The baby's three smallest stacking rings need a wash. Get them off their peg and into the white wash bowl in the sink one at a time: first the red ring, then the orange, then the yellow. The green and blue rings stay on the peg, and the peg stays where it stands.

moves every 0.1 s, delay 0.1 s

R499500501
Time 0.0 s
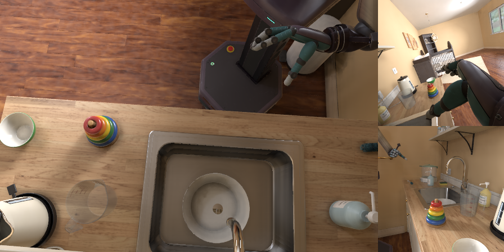C576 R548653325429539441430459558096t515488623i521606624m504606625r487607622l472604602e585578390

hold
Ri501500500r500489501l500498501
Ri502500500m501500500r500458494l502476507
Rm502500500r502436467l506446496
Rm502500500r503448447l507438468
Ri501500500r502475456l504461454
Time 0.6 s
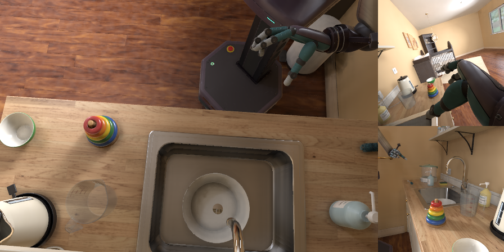C576 R547653325429539441430459558096t515488623i523605624m505606625r488564614l474578609e585578390

Rl502488462
hold
Rt500501500i500499500m500499500r500501495l501501494
R493501500t500512501i500485501m500488500
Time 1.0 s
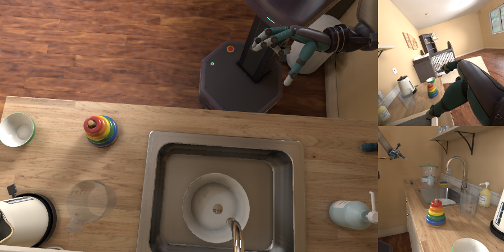C576 R547653325429539441430459558096t515488623i524605624m506606625r490539571l479539562e585578390

R482504498500500499500i500486501l500500499
R466508494501501497500t500508501i500494500m500488500
R450512491502502494500t500506500i500498500m500495500
R438515488504502490500t500505501i500498500m500499500
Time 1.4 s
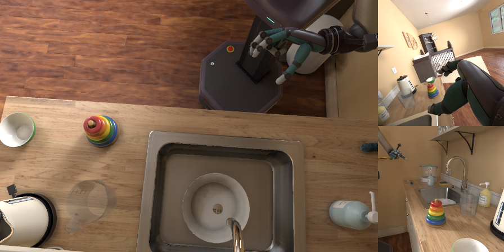C576 R543654324429540441429460558079t515499624i524592625m506594625r490540567l479539560e584578389

R432516487505503488500t500514501i500492501m500496500r500500498l500500498
R429517487505503486500t500505500i500498500m500497500r500500499l501500500
R428517486506504485500t500511500i500495501m500493500r500500497l500500498
R427517486506504485500t500494499i500503499m500501500r500500501l500500501
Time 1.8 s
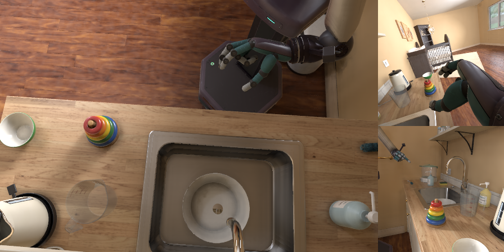C576 R523660319433550446427465559065t515509625i524588626m506590625r490540565l479539558e578577387

R427517486506504485500l500500501
R427517486506503485500e481507479
R427517486506503485500e479510475
R427516485506503485500e475512472
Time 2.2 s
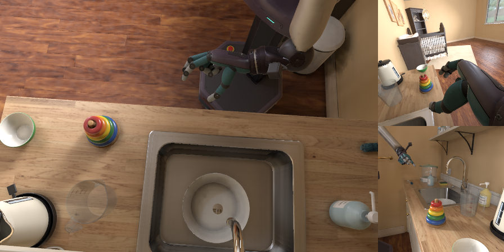C576 R501666315440564453425473560071t515504624i524590625m506591625r490540566l479539559e572579381

R427516485506503485500e469515470
R426517485506504485500
R426518486506504485500
R426519486506503485500
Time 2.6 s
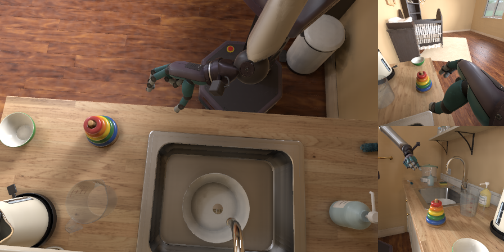C576 R478673310449576460423482562072t515503624i524591625m506591625r490540566l479539560e563583372

R427520486505503485500
R428521486505503485500
R428523486505504485500
R430526487505503486500e436546480
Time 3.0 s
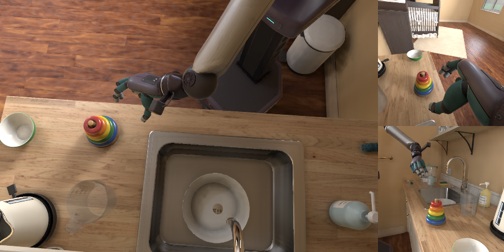C576 R456679305461586467424490564072t515503624i524591625m506591625r490540566l479539560e546591364

R433528488504503487500e439552481
R442526490503502491500
R454523492502501494500
R470516496
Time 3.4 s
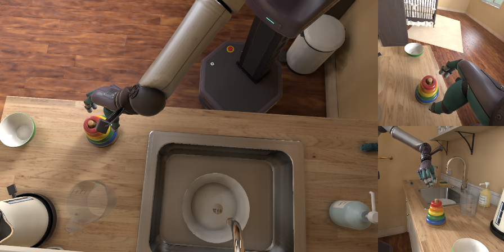C576 R435688301473592473425497567072t515503624i524591625m506591625r490540566l479539560e527606358

R484509499
hold
hold
hold
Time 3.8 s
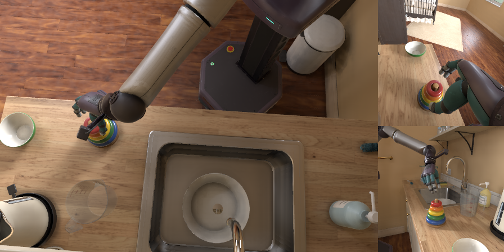C576 R427692300475593474425498567072t515503624i524591625m506591625r490540566l479539560e520613356

hold
hold
hold
R500499502
R500498502
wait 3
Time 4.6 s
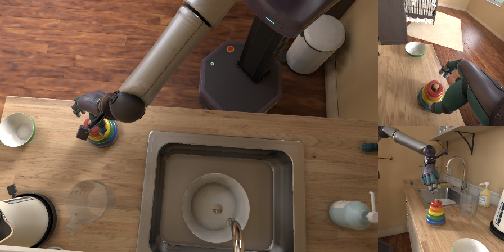C576 R427692300475593474425498567072t515503624i524591625m506591625r490540566l479539560e520613356

R500500502
R496506504
R491513507
R487524509
R486531510499501500500
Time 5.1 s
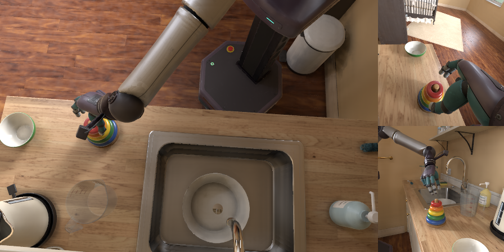C576 R426695300475593474425498567072t515503624i524591625m506591625r490540566l479539560e519614356

R489534508
R494531505
R497527504
R499521503
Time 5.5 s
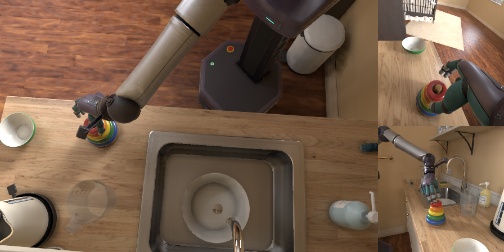C576 R422705302475593474426499567072t515503624i524591625m506591625r490540566l479539560e516620355

R500514503
R500507502
hold
hold
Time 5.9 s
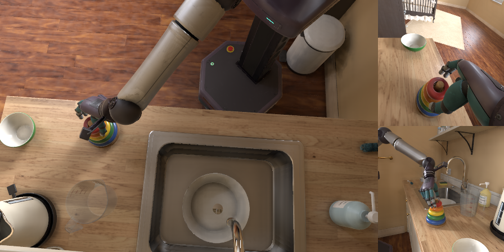C576 R422710303475593474426499567072t515503624i524591625m506591625r490540566l479539560e515622354

hold
Rt500507500i500492500m500494500
Rt500513500i500486500m500488500
Rt500513500m500488500
Rt500504500i500495500m500495500
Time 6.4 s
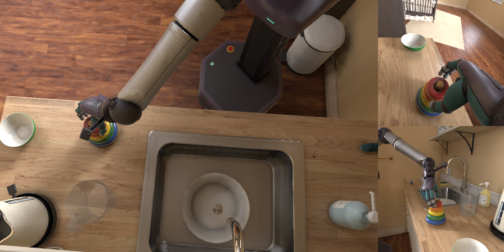C576 R422710303475593474426499567061t515509624i524584625m506585625r490540566l479539560e515623354

Rt500499500i500500501m500499500
Rt500506500i500497500m500498499r500500499l500500499
Rt501513499i499493500m500494499r500500497l500500497
Rt501518498i499491499m500492498l501500497
Rr500500497
Rt501518497i499490498m500491498r500500497l501501498
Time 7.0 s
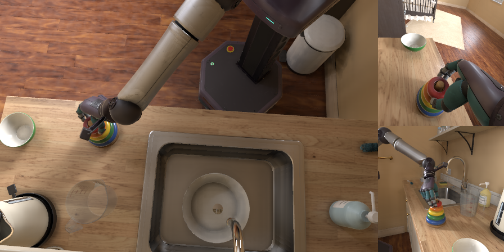C576 R422710303475593474426499567050t515514624i524579626m506579625r490540564l479539557e515623354

Rl501501498
Rr500500497l500500498
Ri499490499r500500497l500500498
hold
Rr500501497l500501498
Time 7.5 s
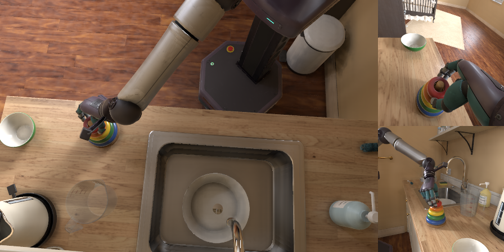C576 R422710303475593474426499567050t515514624i524579625m506579625r490540560l479540554e515623354

R501498501
R501491501
R501481501r500501499l500501499e504493501
R500470502e505488503
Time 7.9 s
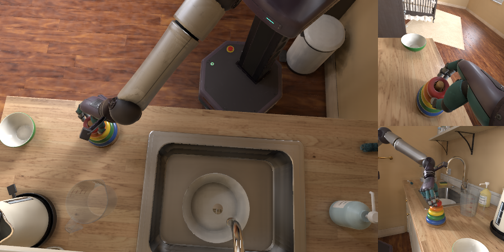C576 R422709302475593474426499567050t515514624i524579625m506579625r490541557l478541552e515622354

R502462501
R512457496500498500500r500501499
R525456490500496500500
R542468482501491500500
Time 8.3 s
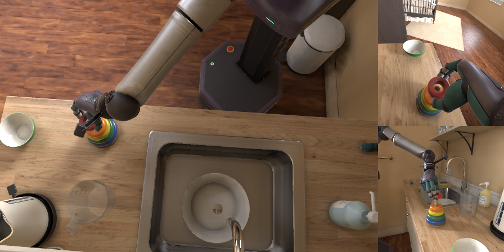C576 R424697302475593473425499567050t515514624i524579625m506579625r490542557l478542551e517617356

R555484476500487500500r499501499l500500499
R563500472500483500500e534475498
R567510471500481500500e534480495
R568516471500480500500e533485494
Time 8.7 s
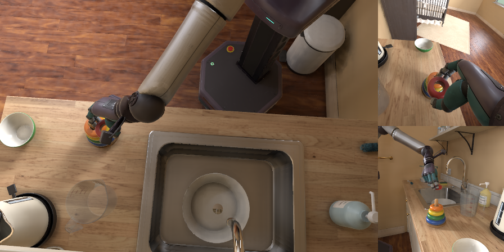C576 R440692294479593471417498555050t515514624i524579625m506579625r490543556l478542551e526607357

R568518471500480500500e530489493
R567519471500480500500e529492493
R567519471500480500500e527495492
R566520470500480499500e526498491
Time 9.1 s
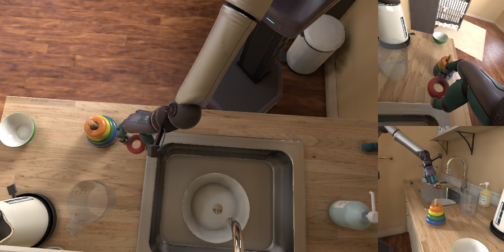C576 R462698284485593467407498536050t515514624i524579625m506579625r490543556l478542551e536603355

R566521470500480499500
R565522469500480499500
R564524468500480500500
R562526466500480500500
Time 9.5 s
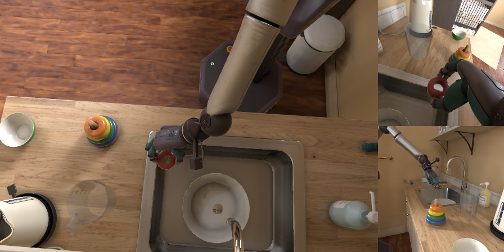C576 R483705273493593465401498515050t515514624i524579625m506579625r490543556l478542551e544603352

R560528464500480500500e522517481
R558530462499480500500
R555533460499480500500
R552536459500480500500
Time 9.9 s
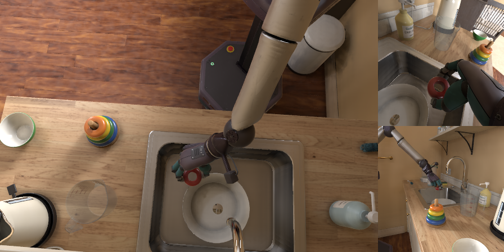C576 R502714261501593464400498493050t515514624i524579625m506579625r490543556l478542551e551607347

R548538457500480500500
R544541455500480500500e507543475
R539543454499481500500
R536545454499485500500
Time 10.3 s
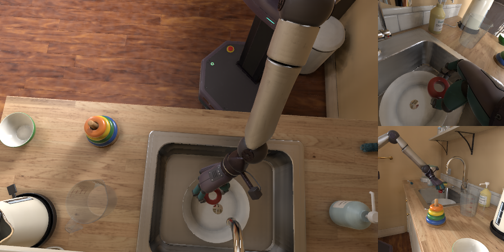C576 R517727247508594466404498472050t515514624i524579625m506579625r490543556l478542551e554618339

R532544456499489500500
R526538462
R519530471
R511518483
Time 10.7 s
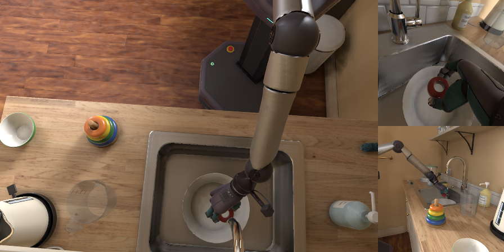C576 R527740233512594467408498461050t515514624i524579625m506579625r490543556l478542551e554635332

R506509492
hold
hold
hold
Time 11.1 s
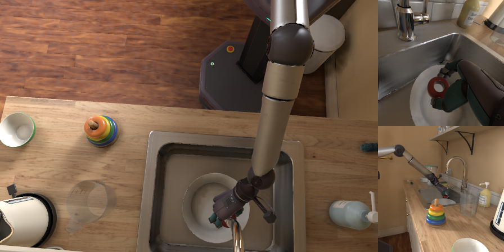C576 R529744230512593466408498460050t515514624i524579625m506579625r490543556l478542551e554643331

hold
R500509501
R500520501
R499537502500499500500
R499548502e504545495
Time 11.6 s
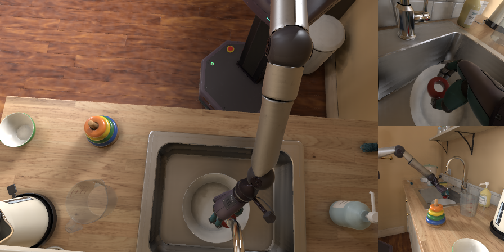C576 R529746230512593466408498460050t515514624i524579625m506579625r490543556l478542551e554645330

R499556502
R500556502t502518498m500492499
R500548502
R500538502
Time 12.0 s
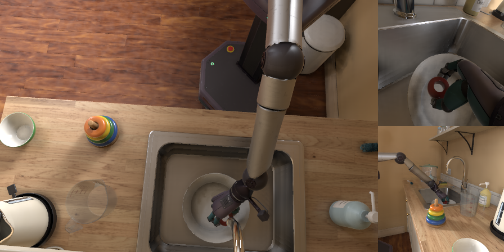C576 R529763230513593467409498460050t515514624i524579625m506579625r490543556l478542551e555660329

R500528502
R500520503
R500512502
R500506502
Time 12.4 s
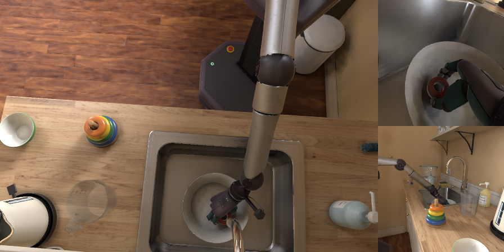C576 R529774230513593467409498460050t515514625i524579625m506579625r490543556l478542551e554672330

hold
hold
hold
hold
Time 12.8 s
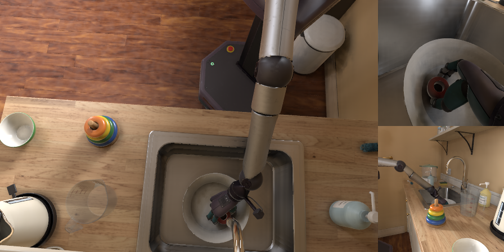C576 R529776230513593467409498460050t515514625i524579625m506579625r490543556l478542551e554674330

Rt501509499i499495499m500496499
R500499502t499500500i500499500m500499500
Rt500498500i500502500m500502500
R500496502t500496500i500504500m500504500
R500490501t500491500i500511500m500511500r500499502l500499501
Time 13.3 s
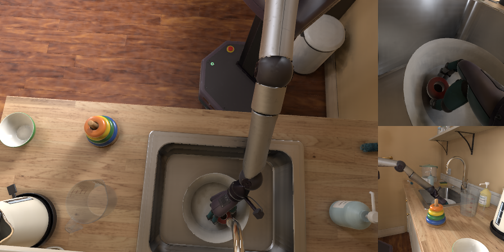C576 R529776230513593466409498460054t515511625i524580625m506580625r490543556l478542551e554674330

R500482501t500484500i500517500m500517500r500498506l501498505
R501469502t500487500i500513500m500514500r500499505l501499504
R501456502m500507500r500499503l501498504
R500442502t500499500r500499505l501499504
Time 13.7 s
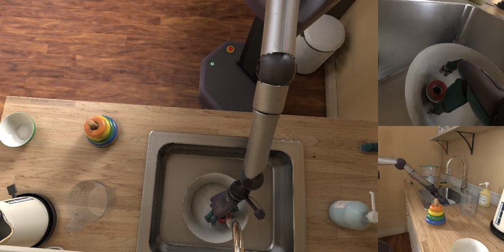C576 R529770230513593466408498460085t515497625i524596625m506596626r490541561l478540555e554669330

R499433503l501499504e501437501
R495429510500501499500r500500504l500501503e502431505
R490430520500503499500l500500502e500429510
R483435531500507500500l500500501e501430515
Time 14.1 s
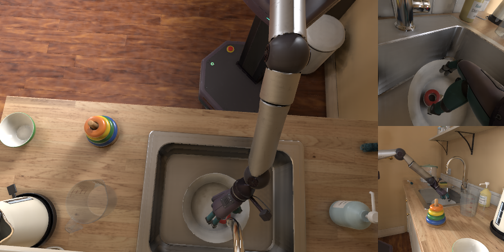C576 R528750231513593466408498460085t515497625i524597625m506597626r490540565l479539559e555649329

R477441541500512500500e503434519
R473446547501516500500e504439521
R470449549501518500500
R466452549501520500500
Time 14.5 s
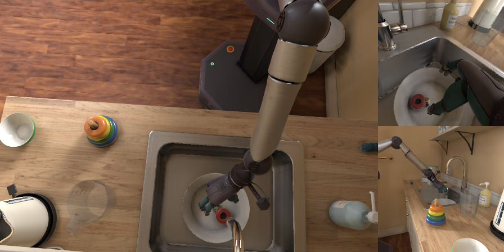C576 R521731242509593464404498472085t515497625i524597625m506597626r490540566l478539560e556627335

R462456548500520500500
R456459546500520500500
R451462545500520500500e487470522
R447466542500521500500e485477519
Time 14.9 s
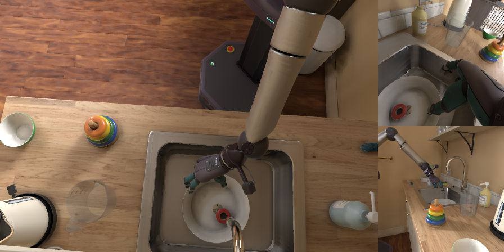C576 R508717257501593463400498493085t515497625i524597625m506597626r490540566l478539560e555612342

R444468539501521500500e482482517
R441471537501520500500e479487515
R439473535500520500500e477491513
R437475534500520500500e476495511
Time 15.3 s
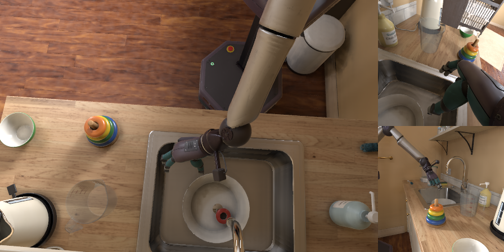C576 R490708269493593464401498515085t515497625i524597625m506597626r490540566l478539560e550605348

R436477532500520500500e474499509
R436478531500520500500e473503507
R435479530500520500500e472506506
R435480530500520500500e471510504
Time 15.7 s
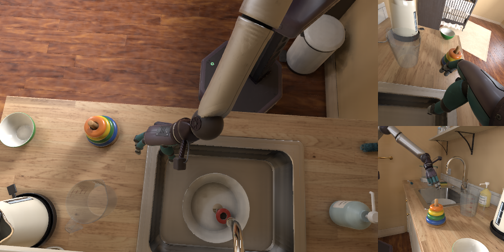C576 R470701278486593466407499536085t515497625i524597625m506597626r490540566l478539560e542604352

R434481531500520500500e470513503
R434484532500520500500
R434489534500520500500
R436496535500517500500
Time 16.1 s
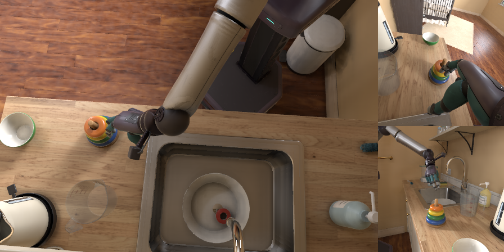C576 R449695288479593471417499556085t515497625i524597625m506597626r490540566l478539560e533607353

R440502534500513500500
R450506530
R462509525e480515503
R477507517
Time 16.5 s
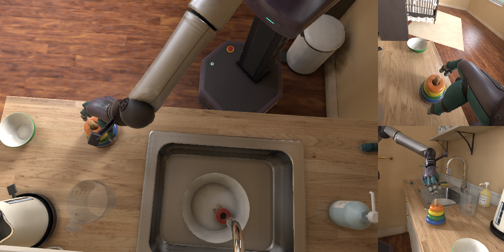C576 R431696298475593474425499566085t515497625i524597625m506597626r490540566l478539560e522614355

R489503510500501501500
hold
hold
hold
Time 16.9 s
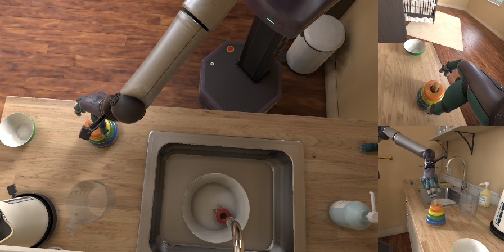C576 R426697301475593474426498567085t515497625i524597625m506597626r490540566l478539560e520615355

R494511503
R489522506
R486535507
R488541507
R493540505
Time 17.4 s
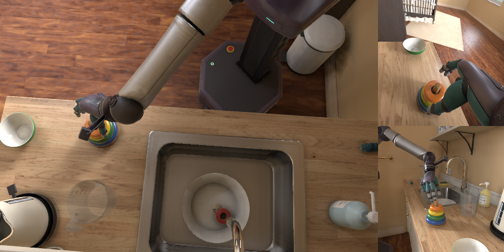C576 R424703302474593474426498567085t515497625i524597625m506597626r490540566l478539560e517619355

R497533503
R499521502499500500500
hold
hold
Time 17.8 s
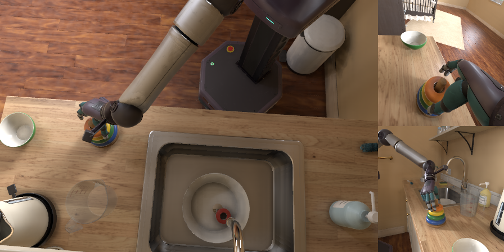C576 R422714302475593474426498567085t515497625i524597625m506597626r490540566l478539560e514626353

hold
hold
hold
Rt500510500i500488500m500489500
hold
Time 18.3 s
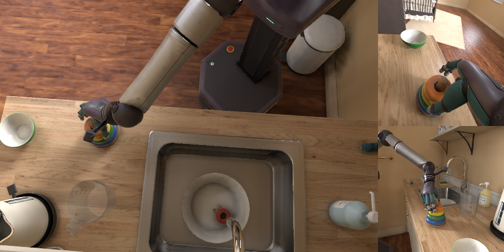C576 R422715302475593474426499567085t515497625i524596625m506596626r490540566l478539560e514626353

Rt500510500i500489500m500489500
Rt500508500
Rt500499500i500499500m500499500
Rt501506500i499496500m500496499r500500499l500500499
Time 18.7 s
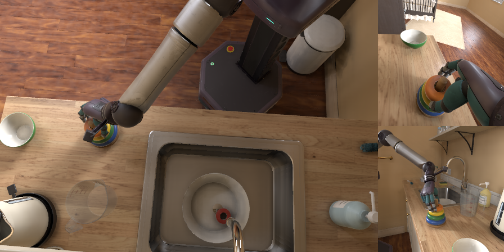C576 R422715302475593474426499567065t515506625i524586626m506586626r490540566l478539560e514626353

Rt501513500i499492500m500493499r500500497l501500497
Rt501517499m500492498
Rt501517499i499491500m500491499r500500497l501501497
Rr500500497l501501497
Ri499490499
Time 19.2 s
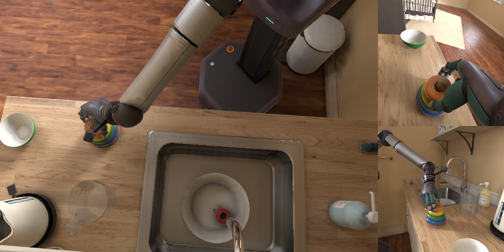C576 R422715302475593474426499567062t515508625i524585626m506585625r490540563l479539557e514626353

Rr500500497l500500498
Rr500501497l500500498
hold
Rr500501498l500501498
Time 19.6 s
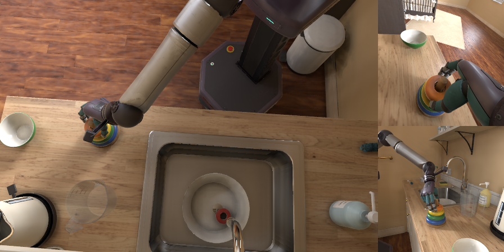C576 R422715302475593474426499567062t515507625i524584625m506585625r490540559l479540554e514626353

R500492501
R500479501
R500462502r500501499l500501499e505482506
R500448502e507476509
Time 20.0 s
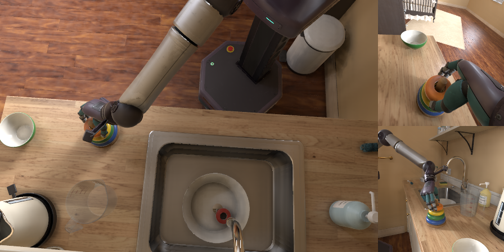C576 R422713302475593474426499567062t515507625i524584625m506584625r490541557l478541552e514625353

R507443500500499500500e511471510
R518445497500498500500t500517499r500501499e516468509
R534458492500495500500e523466507
R549476488500492500500e530467504
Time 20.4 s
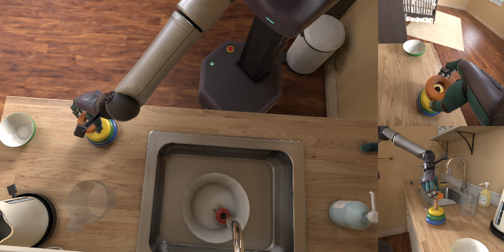C576 R423697302475593474425499567062t515507625i524584625m506584625r490542556l478542551e518616356

R560495485500489500500e534470501
R565508484500487500500e534476498
R566516484500486500500e533480497
R566520484500486499500e532485495
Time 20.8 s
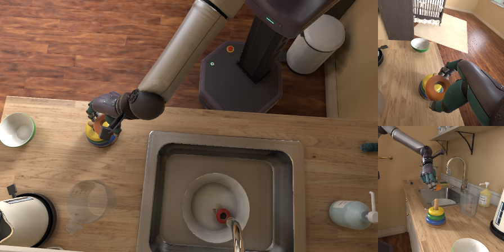C576 R440693297477593471419498559062t515507625i524584625m506584625r490543556l478542551e528606357

R566522483500486499500
R566523482500486499500
R565525481501486500500
R563526480501485500500
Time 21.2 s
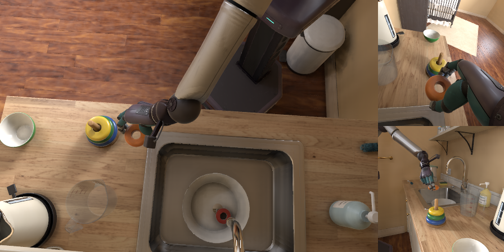C576 R461700291482593468411499546062t515507625i524584625m506584625r490543556l478542551e538601356

R561528477500485500500
R559530475500485499500e527510483
R556532472500486499500
R553534469500486500500
